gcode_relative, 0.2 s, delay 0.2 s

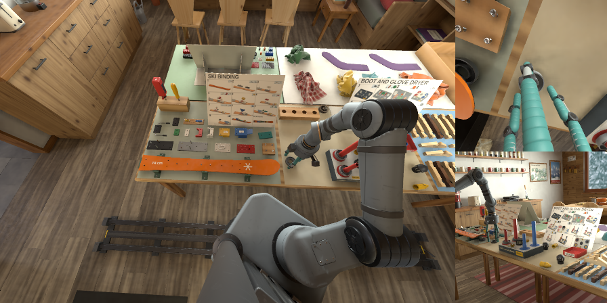R 469 111 24, 0 0 -100, 98 18 0, 74. Base. Camera -10 205 828, 35 25 -90, 58 -81 0

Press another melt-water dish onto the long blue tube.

G91 G1 X0.0 Y0.0 Z0.0 A0.0 B0.0 C0.0 S39.6
